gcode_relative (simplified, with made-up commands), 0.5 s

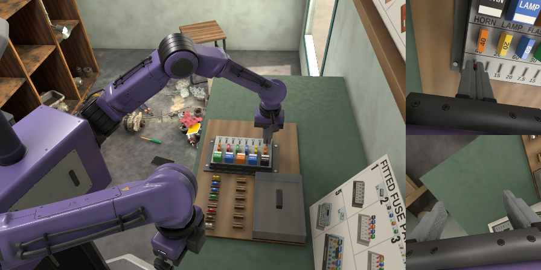R 490 3 293, 0 0 -100, 0 100 0, 94. L 455 588 74, 0 0 -100, -95 -31 0, 4. Base. Camera 701 -223 905, -39 61 -69, 88 47 -7

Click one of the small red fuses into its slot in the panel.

T2 G91 G1 X-0.1 Y-0.2 Z-11.3 A0.0 B0.0 C0.0 S0.0
